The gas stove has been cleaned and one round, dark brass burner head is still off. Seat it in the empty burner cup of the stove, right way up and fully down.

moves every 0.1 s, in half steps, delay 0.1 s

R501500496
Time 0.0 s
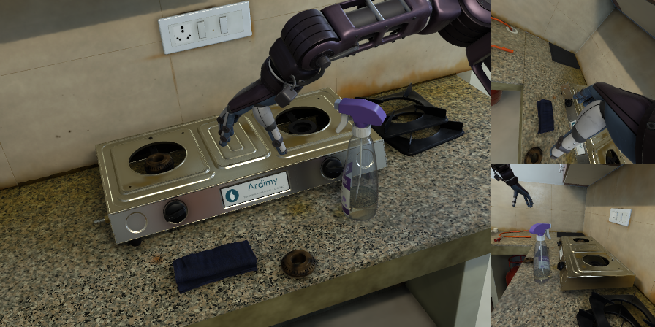C535 R488622433500600500410500543080t513490603i518589604m503590605r489590602l476588586e572582448

R506514500499506502500
R515534507499514504500t500501500i500499500m500499500r500499500l500499500
R524560516496522507500
R531580520495528509500
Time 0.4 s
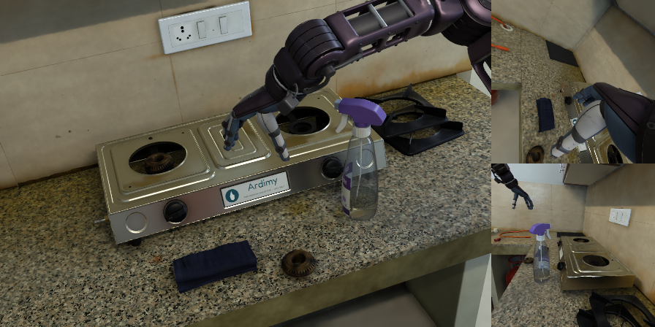C535 R490628434497600499414498550080t513491603i518588604m503589605r489589602l476587586e574582450

R535592521495534511500m500499500r500499500l500499501e515520532
R535594521495534511500t500501501i500499501m500498500r500498500e506534540
R534596519495534511500r500499500l501498502e499538537
R531596520495534511500r500499500l500499500
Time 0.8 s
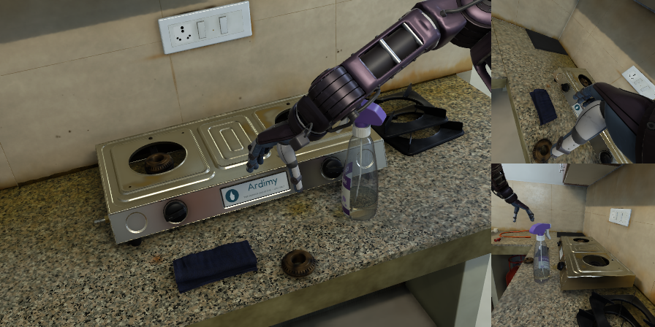C535 R496647439489599496428495569080t513491604i518587605m503587605r490587602l477586587e576588457

R532596518495536511500m500499500
R530596518495536511500t500501500i500499500m500499500r500499500
R529596515495536511500t500501500m500499500
R529598515495534511500t500501500i500499500m500499500r500499500l499502499
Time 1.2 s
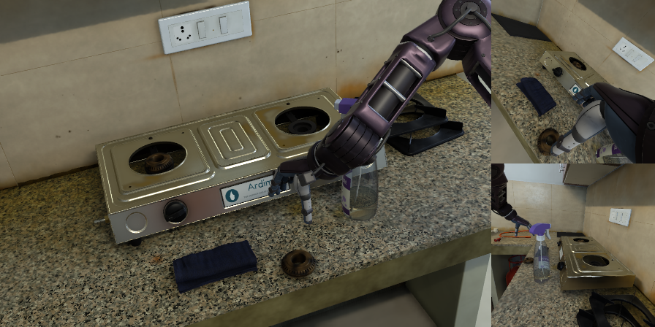C535 R502666443481598496447493584080t513493604i518586605m503586605r490586602l477583588e572595461

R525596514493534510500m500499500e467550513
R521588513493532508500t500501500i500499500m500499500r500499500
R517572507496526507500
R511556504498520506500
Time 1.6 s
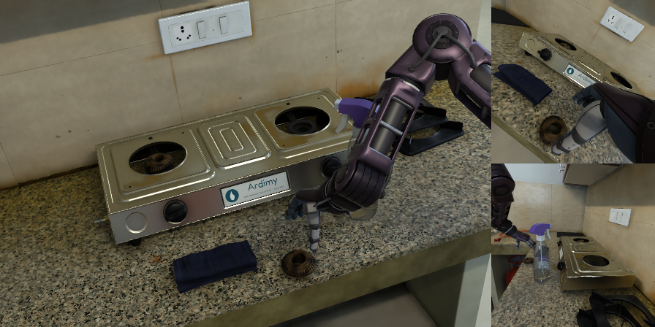C535 R506684446474596497466494594078t513494604i518585605m503585605r490586602l476583588e566605464

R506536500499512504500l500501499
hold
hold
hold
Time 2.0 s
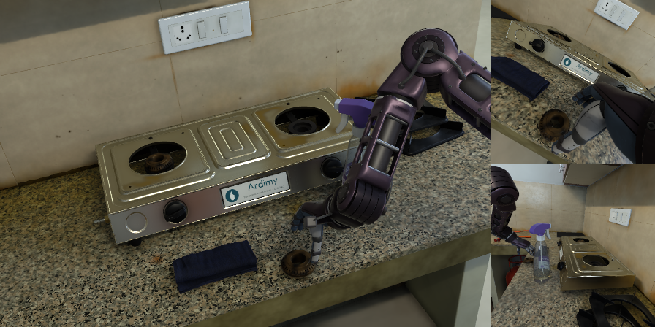C535 R507689447472596498471494596078t513494604i518585605m503585605r490585602l477582589e564609464

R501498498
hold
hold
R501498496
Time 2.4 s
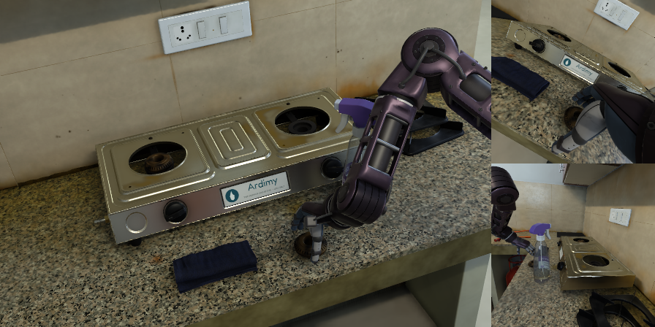C535 R507689447472596497471494596078t513494604i518585605m503585605r490585602l477582589e564609464

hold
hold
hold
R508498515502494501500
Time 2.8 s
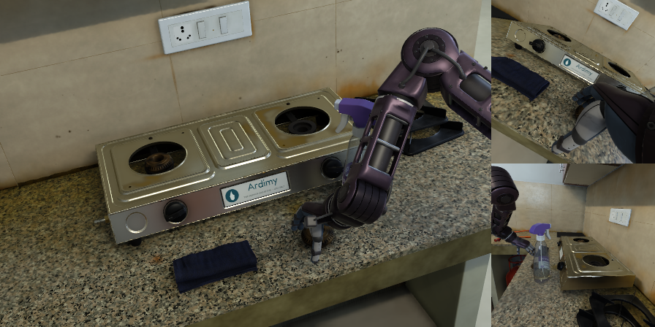C535 R507688446472596497471494596078t513494604i518585605m503585605r490585602l477582589e564609464

R516498536503488499500
R524500558503480499500
R529502570503476499500e590524555
R528508565503476499500e593542556
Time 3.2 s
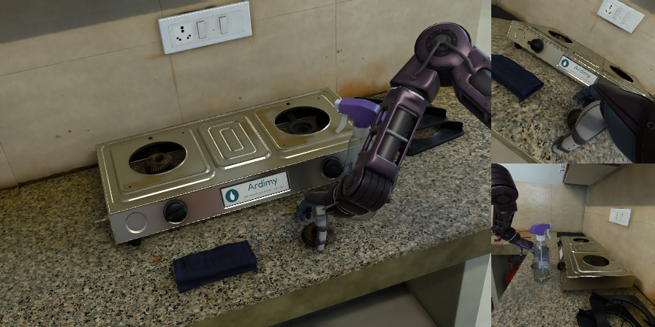C535 R511689457473596496460493591078t513494604i518585605m503585605r490585602l477582589e576610472

R524514556503478497500e581544544
R516518536503482499500e559544531
R509524519503488499500e537544522
R502530507e518546516
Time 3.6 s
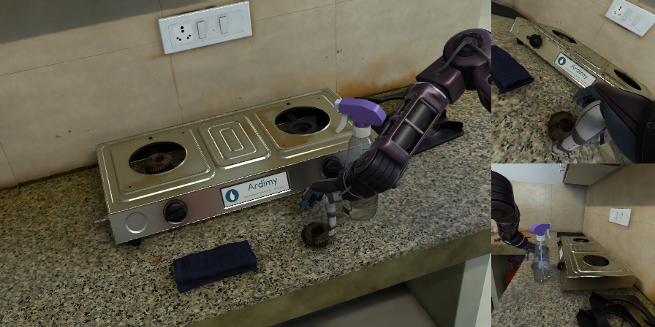C535 R515692465475597494449492586078t513494604i518585605m503585605r490585602l477583588e588619479

R499536502500498500500e505544510
R501536498e500538506
R501530496e499532504
R501522496e499526502
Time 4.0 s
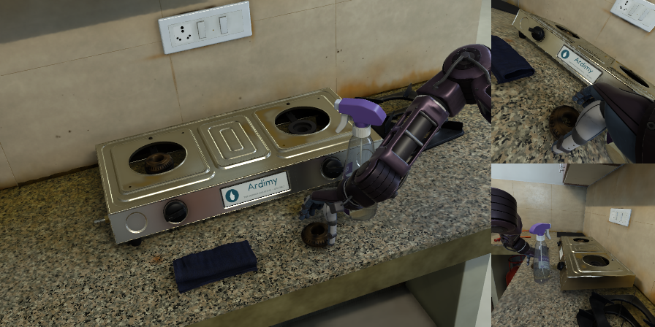C535 R515699466476597493448493585078t513494604i518585605m503585605r490585602l477583588e588627480

R501516498t500506500i500494500m500495500r500495500l500495502e503522503
R500510500e505518504
R500506500t500506500i500495500m500495500r500495500l500495502e507512504
Rt500506500i500495500m500495500r500495500l500495501e504510501
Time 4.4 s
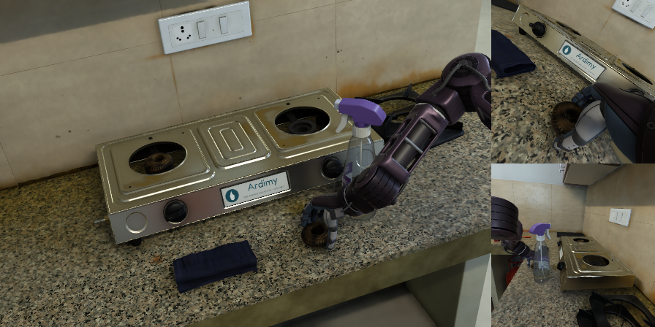C535 R515702466475597493448492585067t513500604i518579605m503580605r490581602l477576591e589630481

Rt500507500i500499500m500495500r500495500l500495500
Rt500502500m500495500r500495500l499497500
R499498496t500506500i500496500m500499500r500495500l499503499
Rt500514500i500491501m500497500
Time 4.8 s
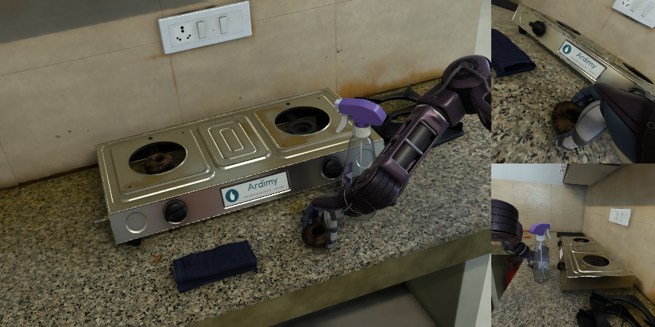C535 R515702466475597493448492585063t513502604i518578605m503578605r490574602l478569593e589631481

Rt501523499i500488501m500495500
Rt501524499i499487501m500494500
Rt501524498i499486500m500493500r500497500l499503499
Rt501523498
R501492498t501522498
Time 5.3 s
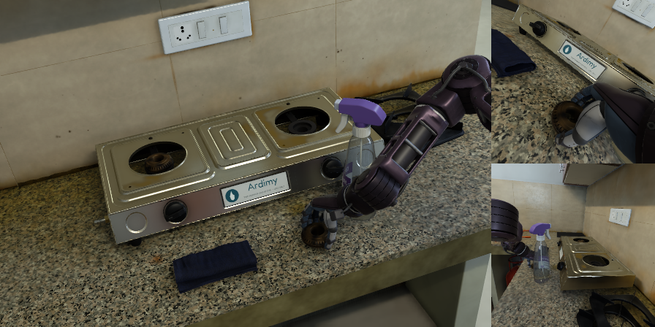C535 R515702466475597493448493585061t513504605i518578605m503578605r489573602l477570593e589631481

R499480496
R494458492
R492436487
R487412488502502501500
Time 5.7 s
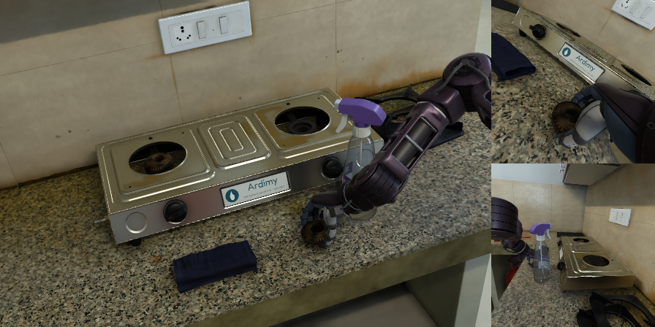C535 R514697465475597493448493585061t513504605i518577605m503578605r489573602l477570593e590628481

R485392489502504501500
R478382495500506500500e502440488
R475382500500506500500e498438485
R469384511500506500500
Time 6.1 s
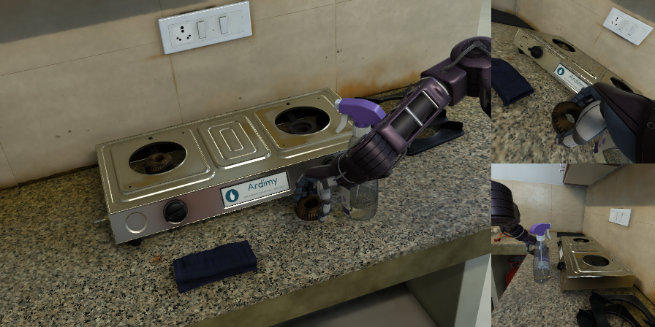C535 R510676464475597494451492587061t513504605i518577605m503578605r489573602l477571593e590617478

R466386523500504500500
R460396540500504500500
R457408558500506500500
R457426577
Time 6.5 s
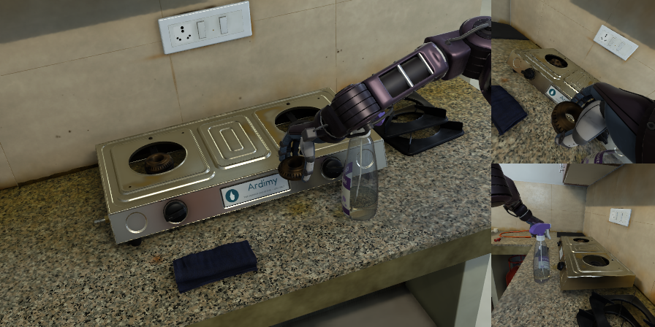C535 R503655470475597495453493588061t513504605i518577605m503578605r489573602l477571593e588609476

R461444592502506501500
R467466605502506501500t500523498l500502499
R476488612502506501500e480508498
R486504617502506501500
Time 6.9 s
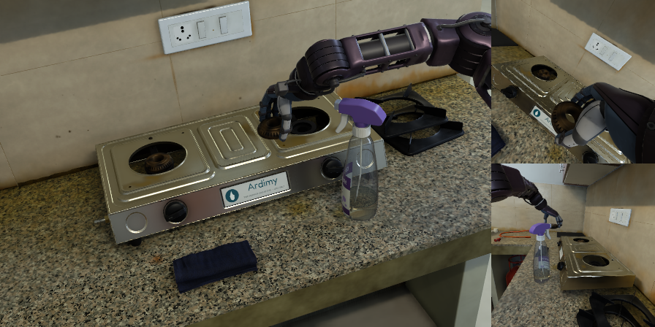C535 R495645489475597495457493590061t513504605i518577605m503578605r489573602l477571593e584609474

R497518616502506501500
R510528614502506501500
R522534610502506501500
R534540607502506501500
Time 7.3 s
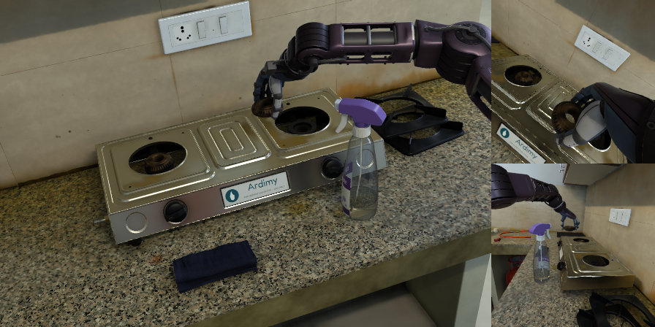C535 R495649512475597496460493591061t513504605i518577605m503578605r489573602l478570593e581614475

R543544604502506501500
R554544596502506501500
R562544591502506501500
R566540577502506501500
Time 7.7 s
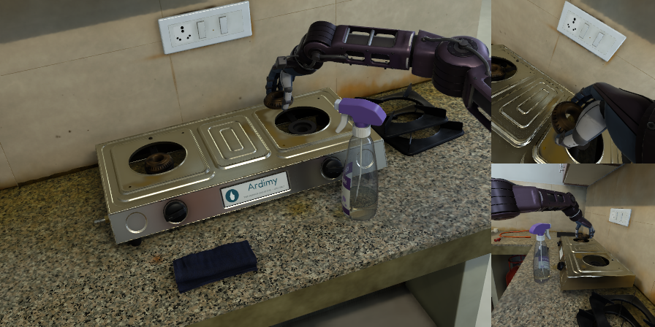C535 R504657533475597497463493593061t513504605i518577605m503578605r489573602l478571593e582622478

R564534564
R557526547502504501500
R544518533
R528508517
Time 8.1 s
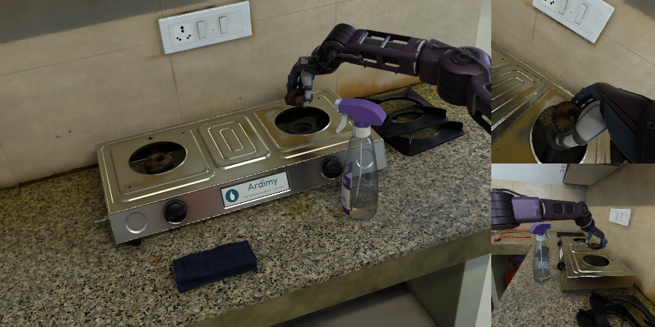C535 R515664546474597499466492594061t513504605i518577605m503578605r489573602l478571593e586626480

hold
Rt500523498m501492500
hold
R501498496
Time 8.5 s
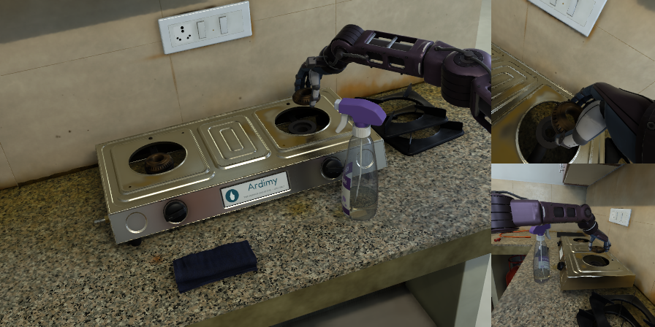C535 R518665548474597499466492594061t513504605i518577605m503578606r489573602l477571593e586627480

R501500496
R499514496503500503500
R495530494504500508500
R493550496507500513500
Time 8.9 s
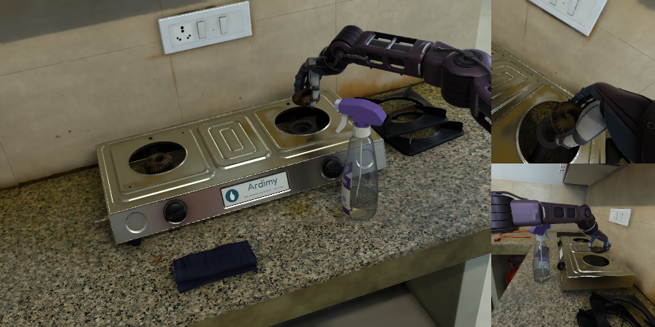C535 R517667548473596500467491594061t512504605i518577605m503578606r489573602l477572593e588628480

R491560495507500517500
R491558495508500515500
R495546496507500513500
R495532494504500508500e503512499
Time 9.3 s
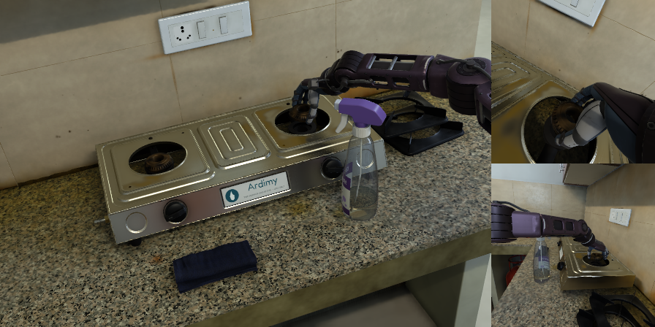C535 R515679548464593504468483593061t512504605i518577605m503578606r489573602l477572593e591634481

R498520493503500505500e500502500
R502508494e502500501
R506504494
R509502492
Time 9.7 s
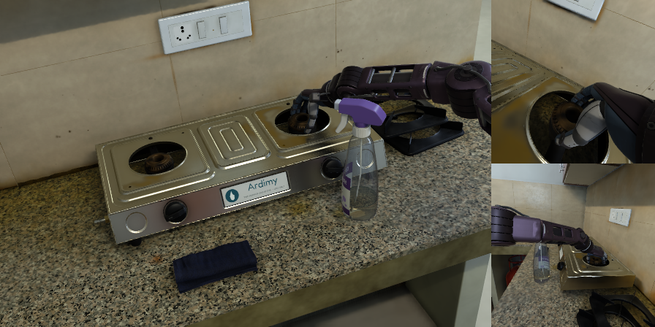C535 R515683548461592506468481593061t512504605i518577605m503578606r489573602l477572593e591634481

R509500492499500497500
R505502497496502492500
R501504498492502487500
R496506501490500484500
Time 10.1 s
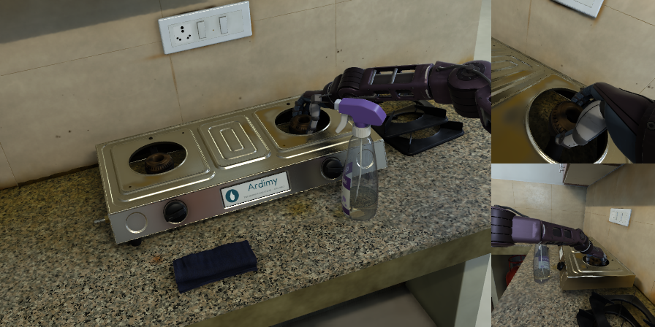C535 R515684547464593504468484593061t513504605i518577605m503578606r489573602l477572593e589634481

R496506501490500484500
R496504499493500489500
hold
hold
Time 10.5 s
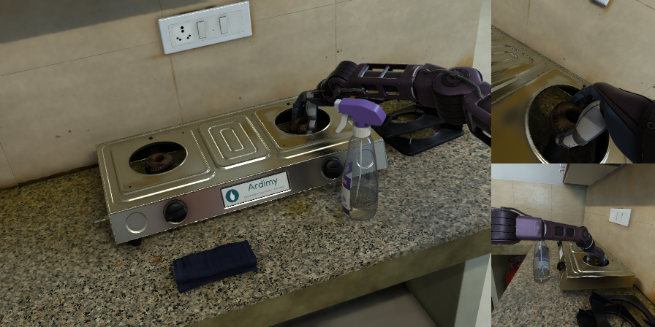C535 R515685548472596498467492594060t512504605i518577605m503578606r489573602l477572593e583636479

hold
R499502496t500512500i499493501m501496500r500498500
R499500496t500501500i499500500m500500501r500500501l500501500
Rt500498500i500502500m500502500r500502500l500502499
R501498496t500496500i500504500m500504500r500504500l500504499
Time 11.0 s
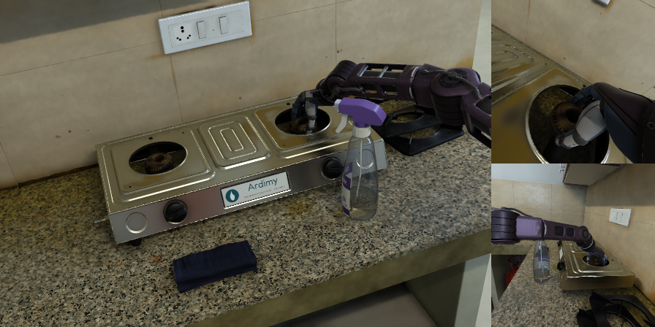C535 R515685548472596499467492594063t512503605i518578605m503579606r489573603l477572593e583636479

Rt500489499i500509499m500511499r500515499l499512495
R501492496t500487498r500515500l500511496
R504478495t500491498m500506499l499511495
R508458496t500496499i500503499l499508496
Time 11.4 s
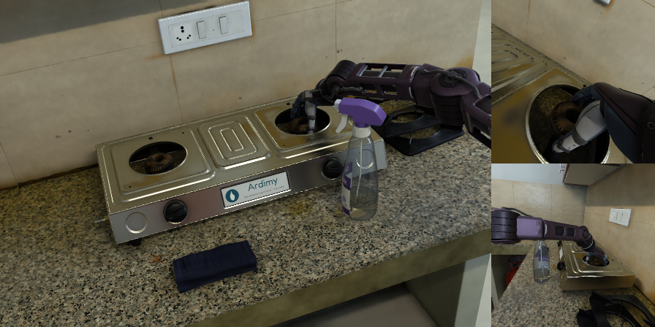C535 R515684548472596498467492594080t512491603i518587605m503589606r489588603l477581589e583635479

R511426497i500502500
R515402498
R514402496
R512420495
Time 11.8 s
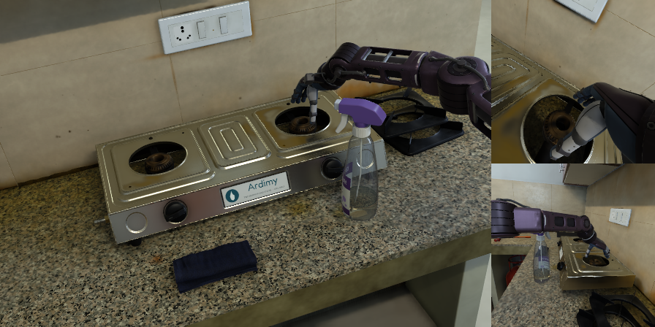C535 R517670548472596498467492594080t512489603i518589604m503589605r489590602l476588586e587627480

R508454496
hold
R501498498
hold
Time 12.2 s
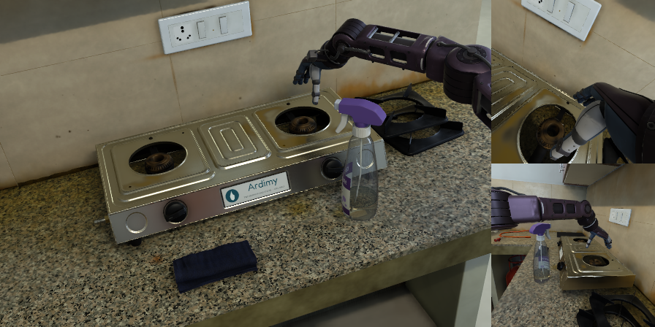C535 R518662548472596498467492594080t512489603i518589604m503589605r489590602l476588586e587625480

hold
hold
hold
hold
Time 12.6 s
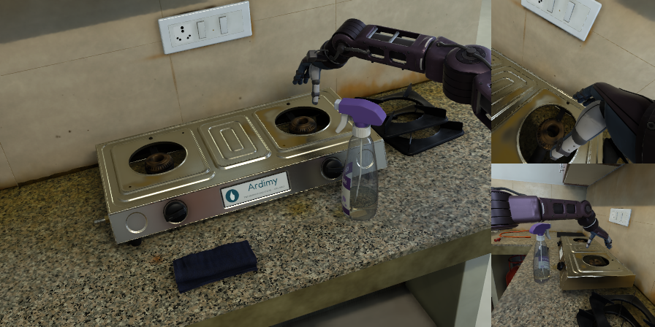C535 R518662548472596498467492594080t512489603i518589604m503589605r489590602l476588586e587625480

hold
hold
hold
hold
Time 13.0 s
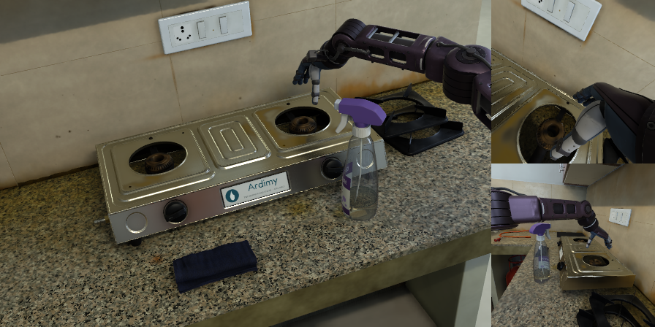C535 R518662548472596498467492594080t512489603i518589604m503589605r489590602l476588586e587625480

done
